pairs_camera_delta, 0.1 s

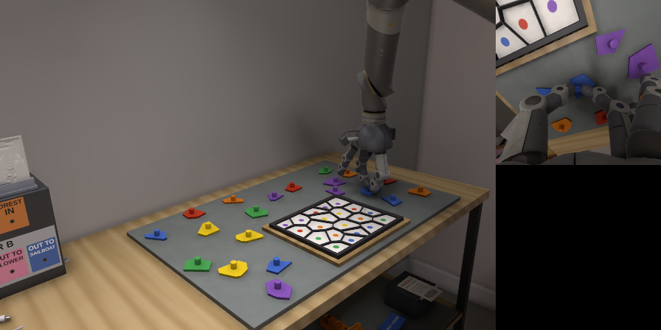R 341 51 1169, 4 94 33, -28 -30 91, 10, tips 0 -18 176, 30 112 167, 0 15 178, -30 113 167. Base. Camera 487, -4 -95 -32

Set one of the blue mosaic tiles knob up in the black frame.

position x=-4 y=-16 z=-15 rotation rx=+0.2 ry=+4.7 rz=+1.6 grip=-10 thumb thumb_x=+0 thumb_y=+3 thumb_z=-1 index index_x=+0 index_y=+0 index_z=+0 middle middle_x=+0 middle_y=-4 middle_z=-1 ring ring_x=+0 ring_y=-1 ring_z=+1 | base forward=+0 left=+0 turn_left=+0.0
